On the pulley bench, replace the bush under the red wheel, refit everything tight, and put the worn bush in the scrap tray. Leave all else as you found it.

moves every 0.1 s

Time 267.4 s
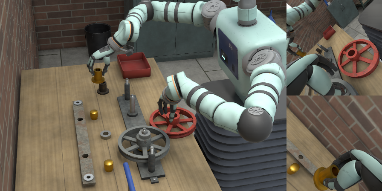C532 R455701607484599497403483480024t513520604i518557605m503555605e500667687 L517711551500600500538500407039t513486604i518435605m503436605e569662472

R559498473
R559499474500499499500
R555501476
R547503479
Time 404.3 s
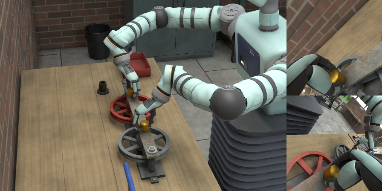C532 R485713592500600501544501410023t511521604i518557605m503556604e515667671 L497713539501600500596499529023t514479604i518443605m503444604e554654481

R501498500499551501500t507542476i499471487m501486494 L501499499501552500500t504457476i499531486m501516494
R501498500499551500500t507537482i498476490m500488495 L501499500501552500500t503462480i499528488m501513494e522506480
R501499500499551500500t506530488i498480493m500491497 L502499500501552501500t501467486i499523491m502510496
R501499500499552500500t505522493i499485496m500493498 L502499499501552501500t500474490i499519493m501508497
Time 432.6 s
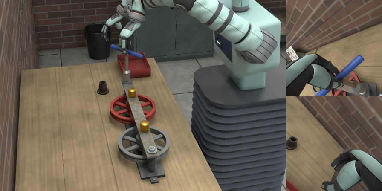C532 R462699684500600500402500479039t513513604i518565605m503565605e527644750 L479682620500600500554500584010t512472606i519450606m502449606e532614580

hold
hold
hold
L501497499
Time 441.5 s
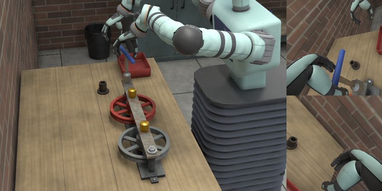C532 R462699684500600500402500479039t513513604i518565605m503565605e527644750 L480687620500600500595500468057t513494605i517425605m504424605e530636542

hold
hold
hold
L502497500500482500500t500493500i500507500m500506500
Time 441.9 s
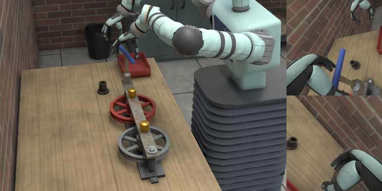C532 R462699684500600500402500479039t513513604i518565605m503565605e527644750 L480687619500600500596500471065t513500604i518422605m504422605e530636542

L502497500500463500500t500487500i500512500m500511500
L501496501500457500500t500487500i500513500m500512500
L500495501499458500500t500488500i500513500m500512500
L501496500499467500500t500499500i500502500m500503500
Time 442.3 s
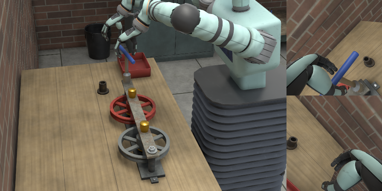C532 R462699684500600500402500479039t513513604i518565605m503565605e527644750 L480686620500600500595500531037t513486604i518437605m504435605e529624557

L501497499500479501500t501492499i500505499m500503499
L501498498500490501500t500501500i500502500m500502500
Lt500497500i500504500m500505500
L502498499500499500500t500497500i500503500
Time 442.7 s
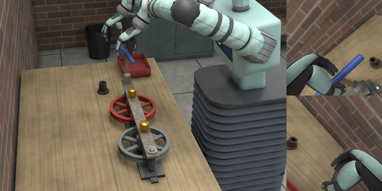C532 R462699684500600500402500479039t513513604i518565605m503565605e527644750 L480686620500600500590500544032t513484604i517440605m504439605e530620563

Lt500493499i500503499m500502499
Lt501480495i500511497m500505498
Lt500496500i500506500m500506500
Lt501487500i501508500m499509500
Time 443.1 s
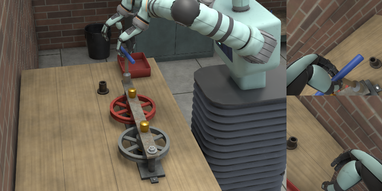C532 R462699684500600500402500479039t513513604i518565605m503565605e527644750 L480686620500600500590500544015t513473603i518446604m504444604e530620564

Lt501492502i501508500m500509500
Lt500493502i501508500m500511498
L501499499t500490500i500508500m500511498
Lt500483496i500508499m500512496
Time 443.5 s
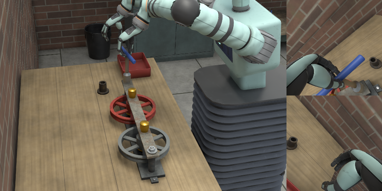C532 R462699684500600500402500479039t513513604i518565605m503565605e527644750 L480685620500600500590500544011t513474607i519450606m503450606e530620563

Lt501473491i499509498m500513495
Lt500475492i498510497m501514493
Lt500476492
hold
hold
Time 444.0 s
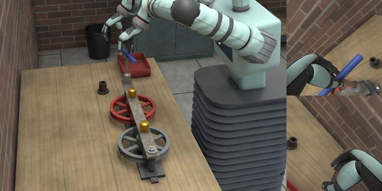C532 R462699684500600500402500479039t513513604i518565605m503565605e527644750 L480685620500600500590500544010t512473607i518450606m502450606e530620563

R499501489t500494500i500506500m500506500 L502494499
R497504477t500491500i500509500m500509500 L502489499
R494508463 L501484499
R492511451 L501481496
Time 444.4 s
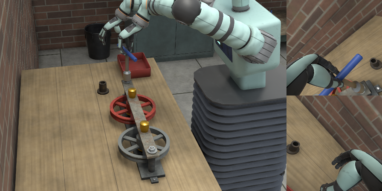C532 R460700677500600500402500479051t512508605i518571605m503571605e519646745 L480683620500600500590500544010t512473607i518450606m502450606e531619563

R491512446 L502474485500501500500
R491513444 L503470471
R492517445 L505478454500501500500
R493522449 L506488440500502500500
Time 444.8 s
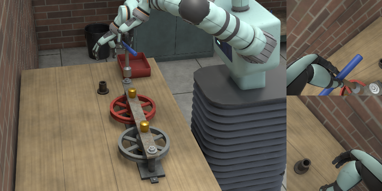C532 R455708651501600500402501479057t512505604i518574605m503574605e504653726 L480673608500600500590500543010t512473607i518450607m502451606e537615552

R494529461 L505495434500502500500
R496532474 L505497434499502500500
R499527487e494516484 L505498436499502500500
R501518496 L505497437500502500500
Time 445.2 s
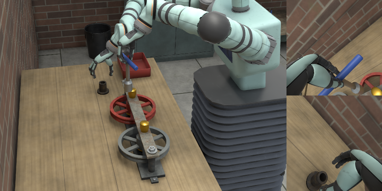C532 R453721639500600500402500479057t512505604i518574605m503574605e498662714 L481672579499600500592501540010t512473607i518450607m502451606e549620528

R501508500 L506497436500502499500
L506497436499502499500
R501499501 L505497436499502500500
L504497436499502500500
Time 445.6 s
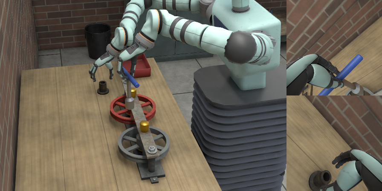C532 R453724638500600500402500479057t512505604i518574605m503574605e498663714 L483672550500600500593500537010t512473607i518450607m502451606e565628513

L504497436500502500500
L505497436500502500500
L505497437499503501500
L505497437
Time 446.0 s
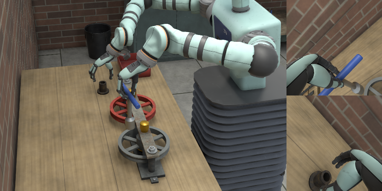C532 R453724638500600500402500479057t512505604i518574605m503574605e498663714 L484672522500600501594500533010t512473607i518450607m502451606e578634506

L505496437499502500500
L505496437499502500500
L504497437499502500500
L504499438499502500500
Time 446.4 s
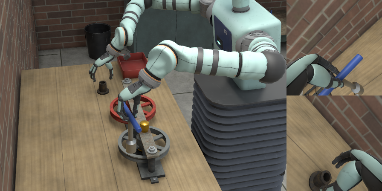C532 R453724638500600500402500479057t512505604i518574605m503574605e498663714 L486672496500600501595499531010t512473607i518450607m502451606e582637504

L504509441499502501500e487507500
L504521448499502501500e485510500
L503534464499502500500
L502544480499502500500
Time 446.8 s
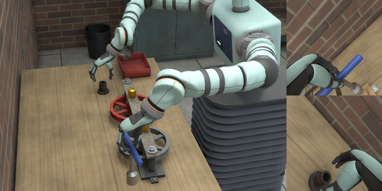C532 R453724638500600500402500479057t512505604i518574605m503574605e498663714 L487682470500600501596500527010t512473607i518450607m502451606e577642504

L501539492
L500527500
L500515503
R502498502 L501507503
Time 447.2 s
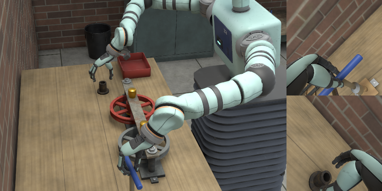C532 R453724638500600500402500479057t512505604i518574605m503574605e498663714 L487697467500600501597500526010t512473607i518450607m502451606e576647503

L501503503
L501502503
L501500502
L501498502
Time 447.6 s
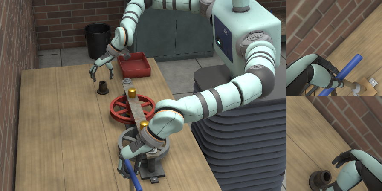C532 R453724638500600500402500479057t512505604i518574605m503574605e498663714 L487699467500600501597500526010t512473607i518450607m502451606e576648503

hold
hold
hold
hold
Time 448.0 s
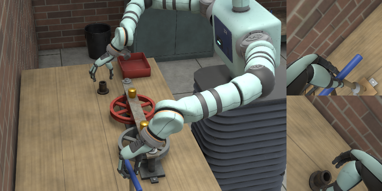C532 R453724638500600500402500479057t512505604i518574605m503574605e498663714 L487699467500600501597500526010t512473607i518450607m502451606e576648503

L501496503
R501499503 L501495504
hold
R501498502
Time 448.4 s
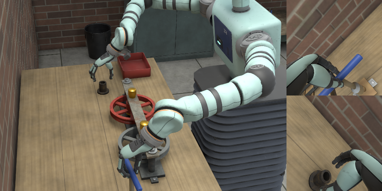C532 R453724639500600500402500479057t512505604i518574605m503574605e498663714 L487699468500600501597500526010t512473607i518450607m502451606e576647503

L501496502
hold
R501501501t500505500i499495500m500496500 Lt498494498m502510495
R500507502t500506500i499494500m500495500 L501496502500501500500
R500513503i500494500 L501496502500502500500
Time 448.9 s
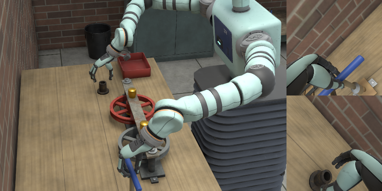C532 R453726639500600500402500479051t513508604i518571605m503571605e498664714 L487699468500600501597500526011t511477607i518453606m503453605e576648503

R500515503t500505500i500495500m500495500 L500496502500503500500t499489497i500505498m500507496
R500513502t500504500i500495500m500495500 L500496502501503500500t500487497m500505498
R501509501t500504500i500495500m500495500 L500496502501503500500m500506497
R502505501t500504500i500495500m500495500 L500496502501504500500
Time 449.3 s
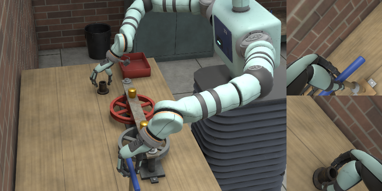C532 R452732639500600500402500479040t513513604i518565605m503565605e498668713 L486699468500600502598499521011t511477607i518454605m502453605e575648503

Rt500504500i500495500m500495500 L500496503501504501500
Rt500504500i500495500m500495500 L501496502501503501500
Rt500504500i500496500m500495500 L501496502500502500500
Rt500504500i500496500m500494500 L501496502500501500500
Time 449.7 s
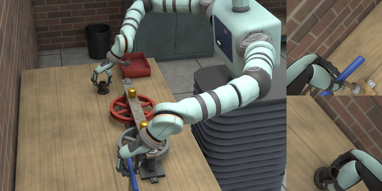C532 R452732639500600500402500479030t513517605i518559605m503560605e498668713 L486699468500600503599500516011t511477607i518453605m502453605e574649503

Rt500504500i500496500m500494500
Rt500499500i500501500m500494500
Rt500503499i500499499m500499499
Rt501510498i500494499m501498499
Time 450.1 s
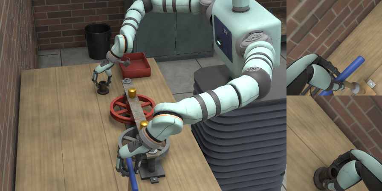C532 R452732639500600500402500479027t513517605i518558605m503555606e498668713 L486699468500600504599500516011t511477607i518453605m502453605e574649503

Rt501516496i500491498m501497498
Rt501512498i500493499
Rt501513497i499492498m500496498
hold
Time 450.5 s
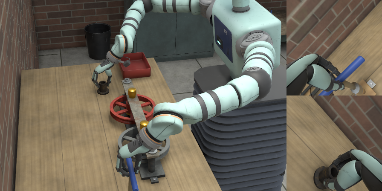C532 R452732639500600500402500479024t513520604i518557605m504556605e498668713 L486699468500600504599500516011t511477607i518453605m502453605e574649503

Rt501514497i499491498m500495499
R501496501t501515497i500490498
R501492501
R501486501t501515496i500490497m500494498
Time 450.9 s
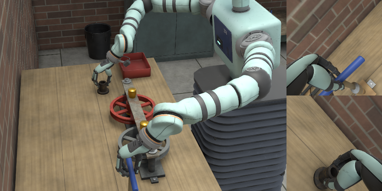C532 R452731639500600500402500479024t513520605i518557606m503555606e498668713 L486699468500600504599500516011t511477607i518453605m502453605e574649503

R501480501i499489497
R504473505500499500500t501517495i499488496
R510465515500497500500t502519494i499487496m501494497
R518465528500494500500
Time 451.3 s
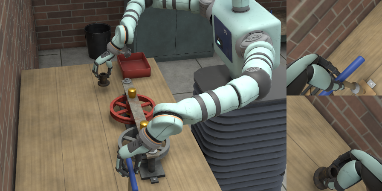C532 R454721641500600500403500477023t513520604i518557605m503555606e500661718 L486699468500600504599500516011t511477607i518453605m502453605e574649503

R526476541500492500500
R532488550500491500500
R534495553500491499500
R534498553500491499500
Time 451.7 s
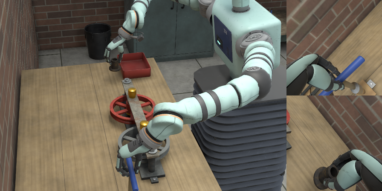C532 R467714661499600500406499465023t513520604i518557605m504555605e513655739 L486699468500600504599500516011t511477607i518453605m502453605e574649503

R534499553500491499500
R533499551500491499500
R530501546501492499500
R525503538501494500500
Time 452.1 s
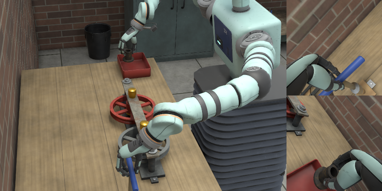C532 R479715680500600500411499454023t513520604i518557605m504555605e534647756 L486699468500600504599500516011t511477607i518453605m502453605e574650503

R516505527500497500500
R509506516500498499500
R505503507
hold
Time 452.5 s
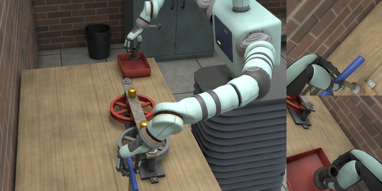C532 R485717689500600500414500450023t513520604i518557605m504555605e542644759 L486699468500600504599500516011t511477607i518453605m502453605e574650503

hold
hold
hold
R501509500498500499500 L501497501
